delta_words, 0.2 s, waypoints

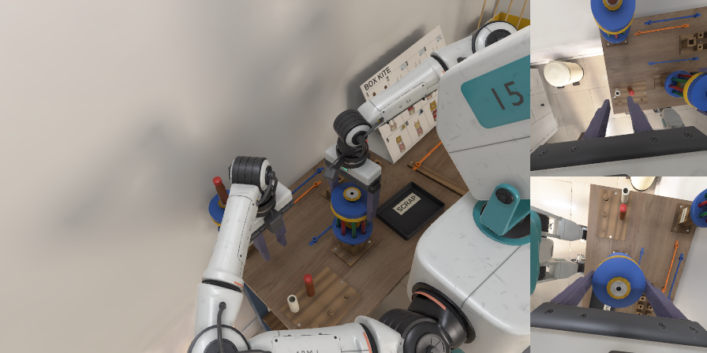R 80 836 601, 0 100 -1, -66 0 75, 109. L -117 774 454, 0 100 0, 75 0 66, 40. Base. Camera 1806, -13 75 65, 99 17 0

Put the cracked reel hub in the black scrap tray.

R up 49 away 2 tipaway 0 close 10 L down 1 ccw 1 B500500500
